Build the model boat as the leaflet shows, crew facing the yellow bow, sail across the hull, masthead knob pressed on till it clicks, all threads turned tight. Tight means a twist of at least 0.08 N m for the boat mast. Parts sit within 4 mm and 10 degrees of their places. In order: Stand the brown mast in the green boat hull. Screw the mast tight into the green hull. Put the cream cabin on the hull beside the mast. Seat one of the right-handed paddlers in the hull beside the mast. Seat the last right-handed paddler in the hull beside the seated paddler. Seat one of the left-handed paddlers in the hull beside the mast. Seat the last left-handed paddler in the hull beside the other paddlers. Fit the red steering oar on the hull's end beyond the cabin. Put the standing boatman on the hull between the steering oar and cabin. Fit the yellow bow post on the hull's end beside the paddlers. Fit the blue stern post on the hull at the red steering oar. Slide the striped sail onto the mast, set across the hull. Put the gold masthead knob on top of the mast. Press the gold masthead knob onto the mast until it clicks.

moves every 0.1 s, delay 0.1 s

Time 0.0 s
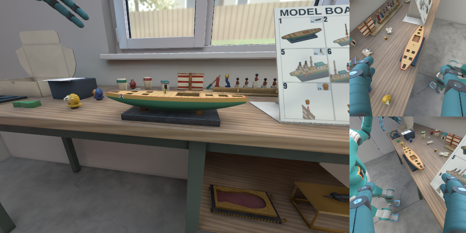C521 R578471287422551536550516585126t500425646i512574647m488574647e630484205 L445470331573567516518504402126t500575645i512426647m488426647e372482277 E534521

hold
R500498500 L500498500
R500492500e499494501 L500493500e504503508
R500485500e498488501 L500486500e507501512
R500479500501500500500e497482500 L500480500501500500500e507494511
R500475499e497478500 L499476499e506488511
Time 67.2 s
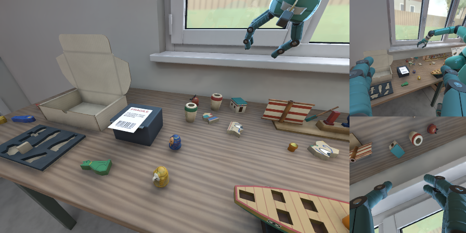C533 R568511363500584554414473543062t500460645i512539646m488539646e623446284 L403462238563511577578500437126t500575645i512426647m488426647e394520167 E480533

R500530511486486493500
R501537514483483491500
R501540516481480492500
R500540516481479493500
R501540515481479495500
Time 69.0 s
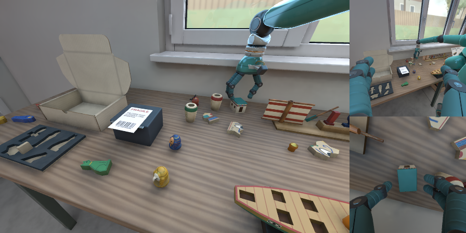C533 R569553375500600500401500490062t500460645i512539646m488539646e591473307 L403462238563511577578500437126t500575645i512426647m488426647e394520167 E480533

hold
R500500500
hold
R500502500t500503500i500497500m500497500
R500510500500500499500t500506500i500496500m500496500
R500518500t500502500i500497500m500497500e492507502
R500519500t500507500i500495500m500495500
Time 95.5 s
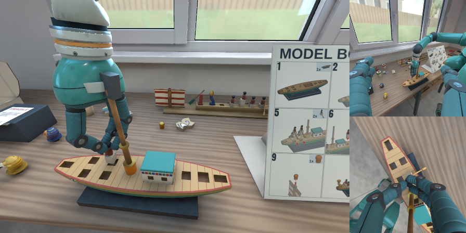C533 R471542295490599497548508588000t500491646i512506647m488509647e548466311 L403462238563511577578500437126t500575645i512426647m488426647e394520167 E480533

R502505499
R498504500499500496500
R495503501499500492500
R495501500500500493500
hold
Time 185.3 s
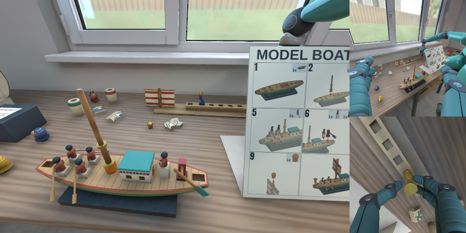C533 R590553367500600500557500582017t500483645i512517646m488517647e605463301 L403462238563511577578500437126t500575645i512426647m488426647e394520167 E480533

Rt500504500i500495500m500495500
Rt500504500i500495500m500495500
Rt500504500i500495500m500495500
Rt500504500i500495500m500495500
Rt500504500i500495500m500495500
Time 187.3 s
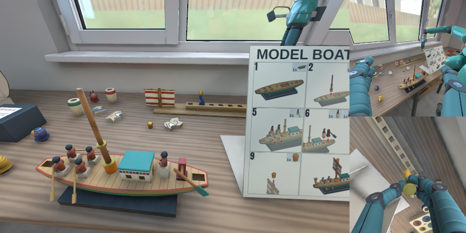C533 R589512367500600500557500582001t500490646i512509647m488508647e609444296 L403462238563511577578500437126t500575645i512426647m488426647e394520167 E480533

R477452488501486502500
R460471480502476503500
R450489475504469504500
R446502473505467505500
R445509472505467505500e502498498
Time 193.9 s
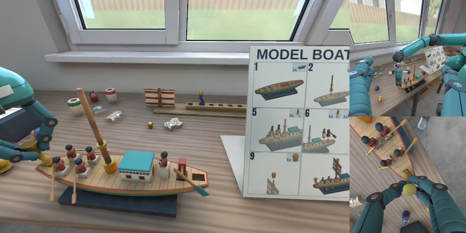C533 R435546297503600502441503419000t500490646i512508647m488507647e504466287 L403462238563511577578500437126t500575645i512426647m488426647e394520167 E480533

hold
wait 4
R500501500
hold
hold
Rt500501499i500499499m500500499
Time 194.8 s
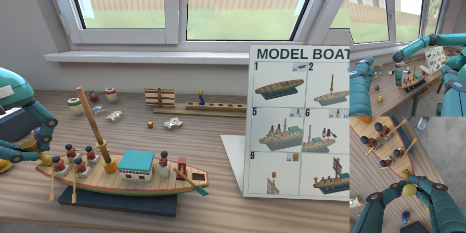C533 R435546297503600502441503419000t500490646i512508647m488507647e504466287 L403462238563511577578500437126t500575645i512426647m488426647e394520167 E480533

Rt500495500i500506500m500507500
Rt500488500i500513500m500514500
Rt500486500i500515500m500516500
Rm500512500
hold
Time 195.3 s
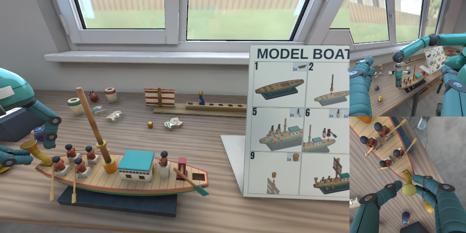C533 R435546297503600502441503419027t500477646i512522646m488521647e504466287 L403462238563511577578500437126t500575645i512426647m488426647e394520167 E480533

hold
hold
hold
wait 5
R500493500
R500480500
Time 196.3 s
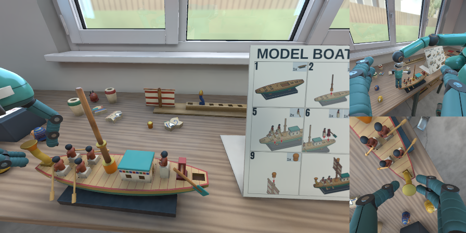C533 R435546297503600502441504419032t500475646i512524646m488524647e504466287 L403462238563511577578500437126t500575645i512426647m488426647e394520167 E480533

R507469505501504501500
R519463512504510502500
R533468522506517503500e536465527
R544481529507524504500e545468528
R550492533507527505500e549475526
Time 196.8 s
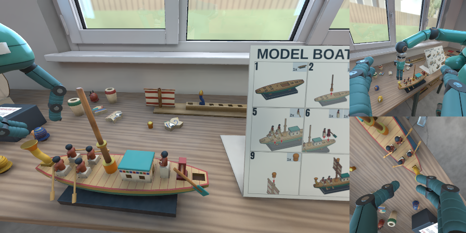C533 R445530304500600509426506433032t500475646i512524646m488524647e520450298 L403462238563511577578500437126t500575645i512426647m488426647e394520167 E480533

R552496533507528506500e550479523
R552494534508528507500e551480518
R552495534507527508500e550483513
R551494534507527509500
R551495533507527510500
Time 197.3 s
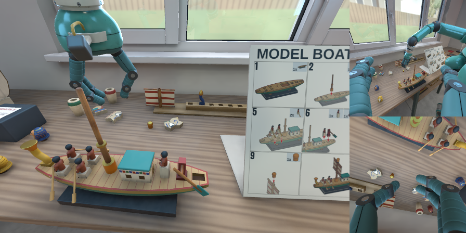C533 R473527323495597525402500479032t500475646i512524646m488524647e548440308 L403462238563511577578500437126t500575645i512426647m488426647e394520167 E480533

R552496533506527510500
R552495534506527511500
R552495534506526513500e551496497
R551495534506525513500
R551494534506525514500
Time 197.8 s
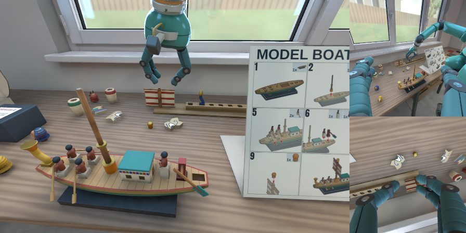C533 R502524341490591540406478527032t500475646i512524646m488524647e576438307 L403462238563511577578500437126t500575645i512426647m488426647e394520167 E480533

R551495534505525515500
R549497534503526515500e543504487
R543499533499526515500
R531503529493526514500
R516509523487526511500
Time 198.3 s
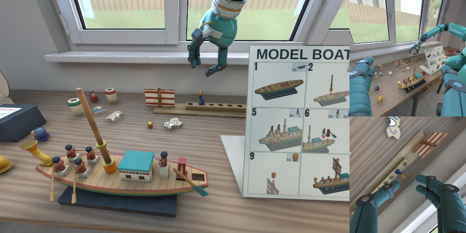C533 R527522360487586549439455565032t500475646i512524646m488524647e596441302 L403462238563511577578500437126t500575645i512426647m488426647e394520167 E480533

R505512520482525507500
R499514517480524504500
R495514515479524503500
R495515514479525501500
R496519514481523499500
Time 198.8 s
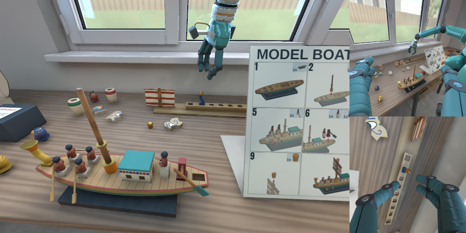C533 R529529369495598520483480596032t500475646i512524646m488524647e581450309 L403462238563511577578500437126t500575645i512426647m488426647e394520167 E480533

R496525513484521498500
R498526509489515498500
R500520504
R501511501
R501505500
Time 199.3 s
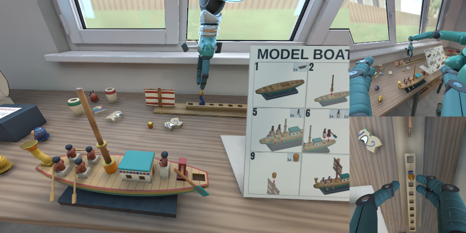C533 R528541372500600499509501600032t500475646i512524646m488524647e566462312 L403462238563511577578500437126t500575645i512426647m488426647e394520167 E480533

hold
hold
hold
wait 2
R500499501
hold
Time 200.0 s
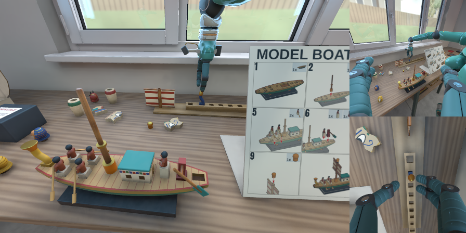C533 R528542373500600500508500600032t500475646i512524646m488524647e566463312 L403462238563511577578500437126t500575645i512426647m488426647e394520167 E480533

hold
R500500500500501500500
hold
R500501500t500503500i500497500m500497500
R500505501t500503499i500498500m500497499
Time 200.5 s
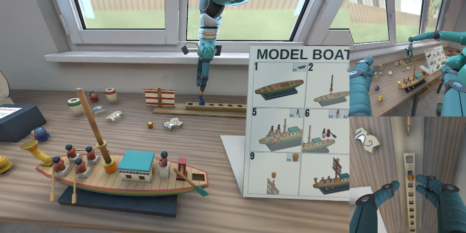C533 R528542373500600500509500600032t500475646i512524646m488524647e566463312 L403462238563511577578500437126t500575645i512426647m488426647e394520167 E480533

R501510501499500500500t500502500i500497500m500497500
R502515502t500503499m500498499
R501518502499501500500t500499500i500501500m500501500e490510500
R500518501t500500501i500499500m500500501
R500515501t500499500m500500501
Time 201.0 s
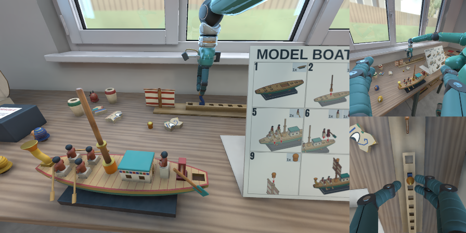C533 R528549374500600498510502599026t500478645i512522646m488521646e562468312 L403462238563511577578500437126t500575645i512426647m488426647e394520167 E480533

R501511501i500499500
R501507500
hold
hold
hold
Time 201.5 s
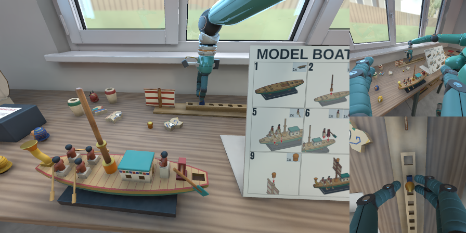C533 R528553374500600499510501599026t500478645i512521646m488521647e561470312 L403462238563511577578500437126t500575645i512426647m488426647e394520167 E480533

Rt500504500i500496500m500494499
hold
Ri500495500
Rt500504500i500495500m500495500
Rt500504500i500496500m500496500
Rt500504500i500495500m500496500
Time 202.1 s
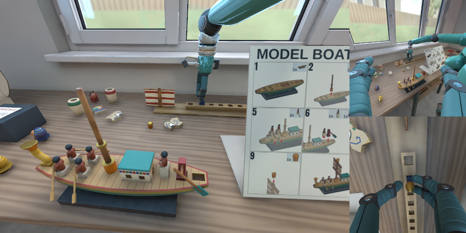C533 R528553374500600499510501599015t500483645i512515646m488514646e561470312 L403462238563511577578500437126t500575645i512426647m488426647e394520167 E480533

Rt500504500i500495500m500495500
Rt500504500i500495500
Rt500504500i500495500m500496500
Rt500504500i500495500m500495500
Rt500499500i500500499m500495500
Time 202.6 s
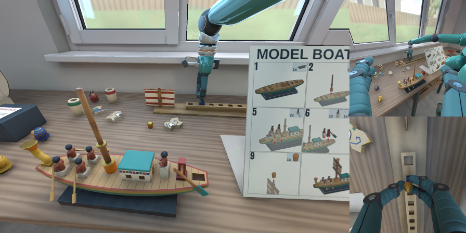C533 R528553374500600499510501599004t500488645i512510647m488509647e561470312 L403462238563511577578500437126t500575645i512426647m488426647e394520167 E480533

Rt500501499i500498499m500499499
Rt500503499
Ri500497499m500499499
Rt500503499
Rt500502499
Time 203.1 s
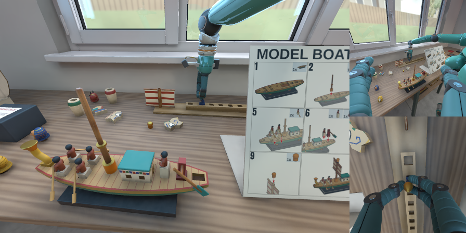C533 R528553374500600499510501599004t500488645i512509647m488508647e561470312 L403462238563511577578500437126t500575645i512426647m488426647e394520167 E480533

R500499500m500498499
R499498500
R499492500
R500484500
R500469500
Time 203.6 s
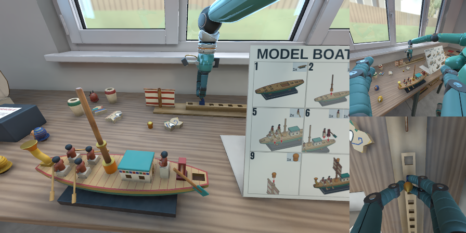C533 R528549374500600499510501599003t500488645i512509647m488507646e562467312 L403462238563511577578500437126t500575645i512426647m488426647e394520167 E480533

R501452499
R499443492500494501500
R497447480500485503500e529459495
R496460469501477504500e536464491
R495474462502471505500e539475489
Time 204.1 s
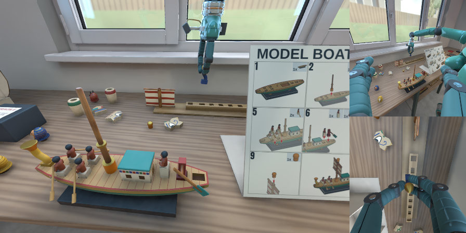C533 R527523366497600500490500599003t500488645i512509647m488507646e576449310 L403462238563511577578500437126t500575645i512426647m488426647e394520167 E480533

R495482459503469506500e537483488
R494485457503468506500e534487487
R493485457504468506500e531489486
R493487457504468506500e528492487
R494486457505469506500e526493487
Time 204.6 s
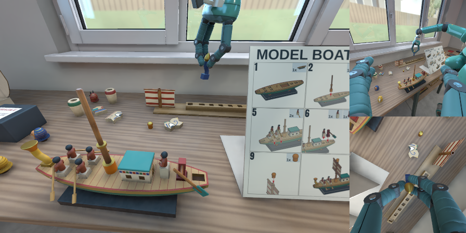C533 R524514343485599502436489576003t500488645i512509647m488507646e594441303 L403462238563511577578500437126t500575645i512426647m488426647e394520167 E480533

R494485457505469506500e524493486
R494484458506469506500
R494486458508469506500
R494488458508469505500
R494485458509470505500
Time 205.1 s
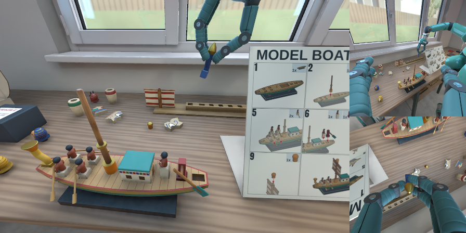C533 R520507320473596503407473525003t500488645i512509647m488507646e606439296 L403462238563511577578500437126t500575645i512426647m488426647e395520167 E480533

R494485458510470505500
R494486458510470505500
R494486458511470505500e511491488
R494486458512471505500e509491489
R495488464510475504500
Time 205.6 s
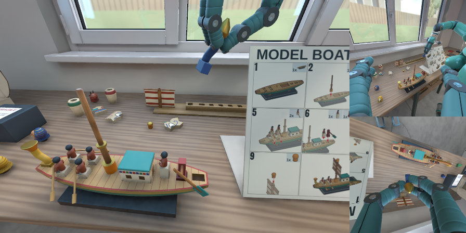C533 R516498297462592505413465466003t500488645i512509647m488507646e613435289 L403462238563511577578500437126t500575645i512426647m488426647e394520167 E480533

R496491475507483503500
R498495487504491502500
R499499495
hold
hold
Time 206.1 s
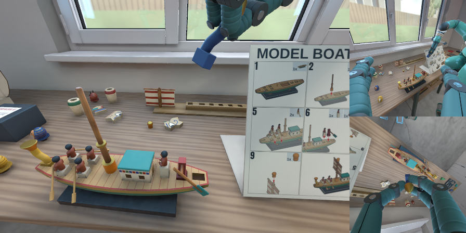C533 R515495290458591505421466449003t500488645i512509647m488507646e614434288 L403462238563511577578500437126t500575645i512426647m488426647e394520167 E480533

hold
R500508500502493497500
R499519500504486493500
R497530500505479489500
R497537500506474486500
R497540500505471485500
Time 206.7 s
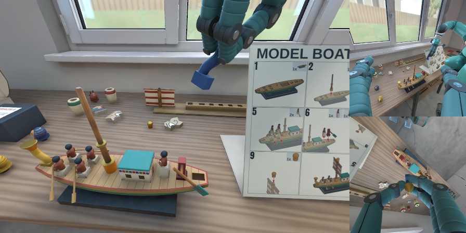C533 R515505289469595501433479429003t500488645i512509647m488507646e604437297 L403462238563511577578500437126t500575645i512426647m488426647e394520167 E480533

R497541500504470485500e461513525
R497541500502469486500e460514522
R497541499501470487500e461518519
R498544499499473488500e464523517
R498543500498478491500e469524512
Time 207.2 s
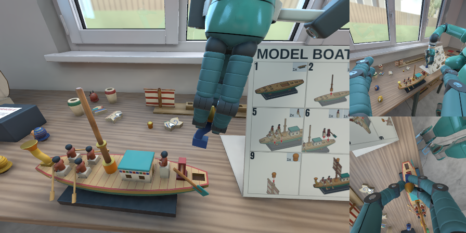C533 R514528289496600495479494402003t500488645i512509647m488507646e583447308 L403462238563511577578500437126t500575645i512426647m488426647e394520167 E480533

R499533500499487495500
R500519500
R500509500
R500503500
hold
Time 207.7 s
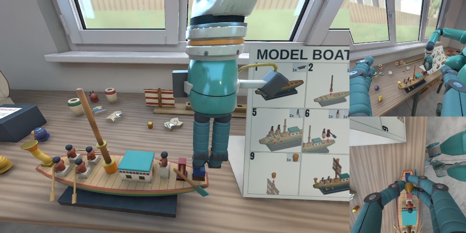C533 R514541289504600494495494400003t500488645i512509647m488507646e578454310 L403462238563511577578500437126t500575645i512426647m488426647e394520167 E480533

hold
R502501498
R504502497501501501500
R502504498
R499505500
R497505500
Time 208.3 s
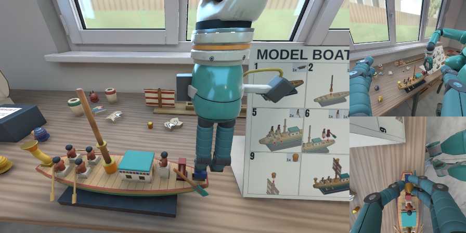C533 R514543288503600495494495400003t500488645i512509647m488507646e578455310 L403462238563511577578500437126t500575645i512426647m488426647e394520167 E480533

R497505500
R501505500501500503500
R504504500501500506500
R504502500500500505500
hold
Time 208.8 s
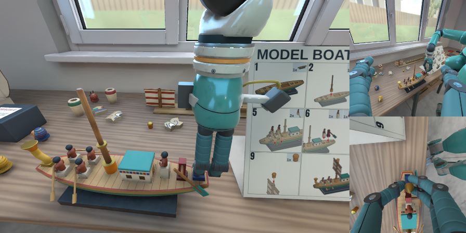C533 R515545288498600495494495400003t500488645i512509647m488507646e582456310 L403462238563511577578500437126t500575645i512426647m488426647e394520167 E480533

hold
hold
R501501500500500501500
R501502500500500502500
R501503500500500502500
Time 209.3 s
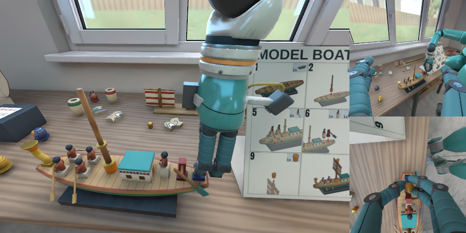C533 R515545288496600495494495400003t500488645i512509647m488507646e583457310 L403462238563511577578500437126t500575645i512426647m488426647e394520167 E480533

R501503500
R500502500501500501500
hold
R500501500500500500500
hold
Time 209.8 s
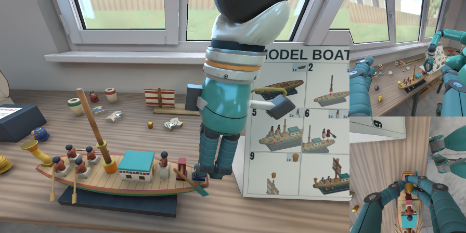C533 R515546288494600496494495400003t500488645i512508646m488507646e584457309 L403462238563511577578500437126t500575645i512426647m488426647e394520167 E480533

Rt500501500
Ri500499500m500499500
Rt500499500i500501500m500501500
Rt500498500i500503500m500503500
Rt500496500i500504500m500504500
Rt500495500i500505500m500505500
Rt500488500i500513500m500514500
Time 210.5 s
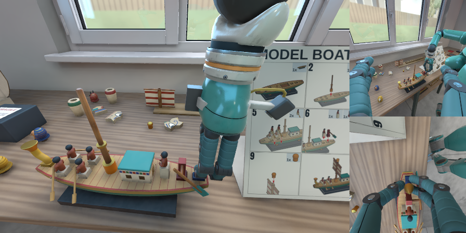C533 R515546288494600496494495400010t500484645i512512646m488511646e584457309 L403462238563511577578500437126t500575645i512426647m488426647e394520167 E480533

Rt500487500i500516500m500517500
Rm500514501
hold
hold
Rt500499500
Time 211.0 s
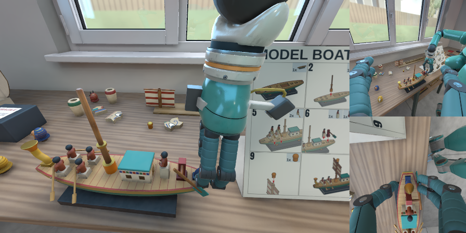C533 R515546288494600496494495400039t500471645i512528646m488527647e584457309 L403462238563511577578500437126t500575645i512426647m488426647e394520167 E480533

Rm500501500
hold
R500498500
R500486500
R500471500
R500453500
R501441499e511462490
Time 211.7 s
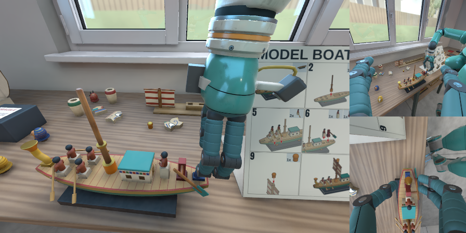C533 R515534288494600496494495400040t500471645i512528646m488528647e587450308 L403462238563511577578500437126t500575645i512426647m488426647e394520167 E480533

R501435500e511460487
R500435500e510464486
R501435501500501500500e510468485
R503437503500505500500e511471484
R509450511502515499500
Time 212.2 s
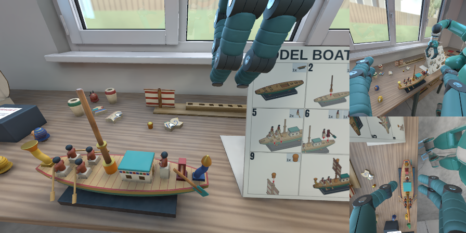C533 R516499289493600496491496400040t500471645i512528646m488528647e593431300 L403462238563511577578500437126t500575645i512426647m488426647e394520167 E480533

R514465520505525499500
R518484524506531501500
R519497526507533502500
R519502526507534503500
R519502526507533503500e518500489
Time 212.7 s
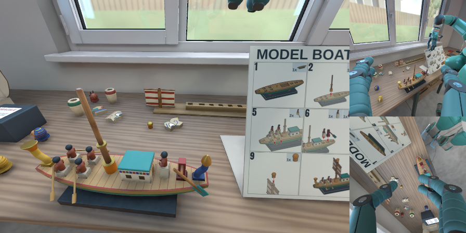C533 R525490302493599512439505421040t500471645i512528646m488528647e603428293 L403462238563511577578500437126t500575645i512426647m488426647e394520167 E480533

R519502525507533505500e516500488
R518502525507533506500
R519503526507532507500
R519503526507532509500
R519502525507532510500
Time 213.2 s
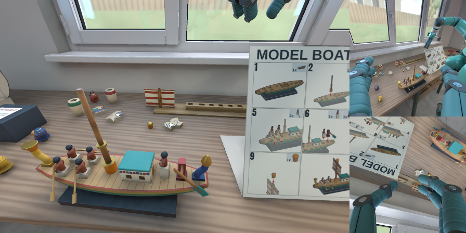C533 R535491316493596528404502472040t500471645i512528646m488528647e612430287 L403462238563511577578500437126t500575645i512426647m488426647e394520167 E480533

R519502525507532510500
R519502526507532512500
R518502526507531513500
R519502525507530514500
R519502525507530515500
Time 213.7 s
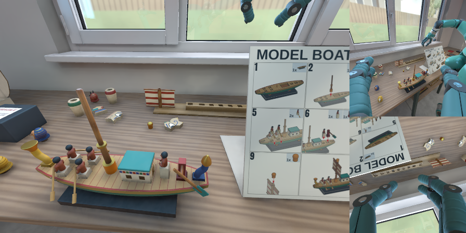C533 R546492331494589544407479529040t500471645i512528646m488528647e620434282 L403462238563511577578500437126t500575645i512426647m488426647e394520167 E480533

R519502525507529516500
R518502525507527516500
R513502519505521513500
R508501511503513508500
R504500505502506504500
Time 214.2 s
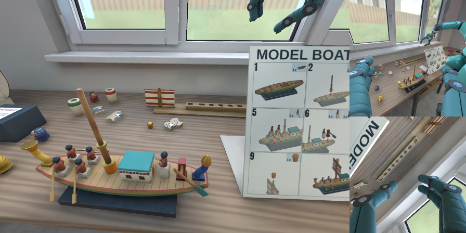C533 R554493342494583556435455561040t500471645i512528646m488528647e624436278 L403462238563511577578500437126t500575645i512426647m488426647e394520167 E480533

hold
hold
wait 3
R499500500
R499501500
hold
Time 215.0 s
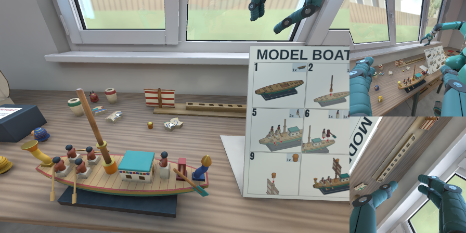C533 R554493342494582557436453561040t500471645i512528646m488528647e624437278 L403462238563511577578500437126t500575645i512426647m488426647e394520167 E480533

hold
hold
B501501502
B503507509
B506515518
B508523527
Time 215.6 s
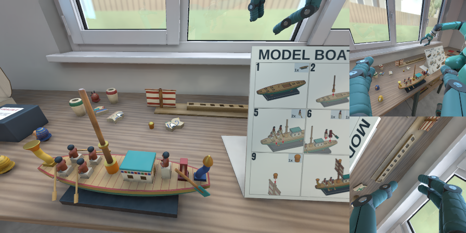C533 R554493342494582557436453561040t500471645i512528646m488528647e622437279 L403462238563511577578500437126t500575645i512426647m488426647e393520166 E480533

B511528533
B512531537
B512532538
B511530535
B510526531
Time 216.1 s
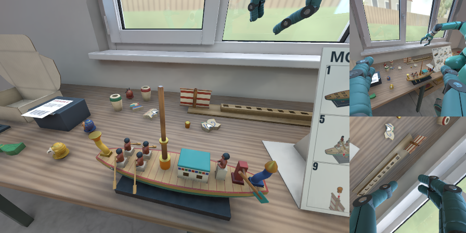C533 R554493342494582556436453561040t500471645i512528646m488528647e622437279 L403462238563511577578500437126t500575645i512426647m488426647e393520166 E480533

B508520524
B505513516
hold
hold
hold
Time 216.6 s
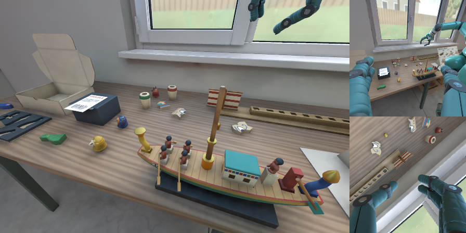C533 R554493342494582556436454561040t500471645i512528646m488528647e625437278 L403462238563511577578500437126t500575645i512426647m488426647e395520167 E480533

hold
hold
hold
hold
hold
